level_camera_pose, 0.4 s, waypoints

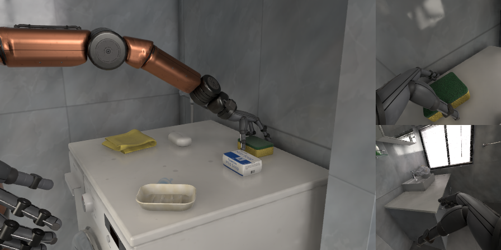R -154 184 332, 79 51 35, 40 2 -92, 81, tips 13 -10 103, 18 89 104, 3 90 105, -11 90 102. L 196 340 962, 28 91 -29, -85 10 -51, 81, tips 13 8 104, 20 -87 105, 5 -88 105, -9 -34 55. Camera 368, 0 28 96, 100 1 0
R461546333579551535540502408081t500500500i500500500m500500500r500500500 L549585490528591471415510449081t500500500i500500500m500500500r500500500

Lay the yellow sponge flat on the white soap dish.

L549585491528591471415510449058t500487501i500511500m500513500r500500501
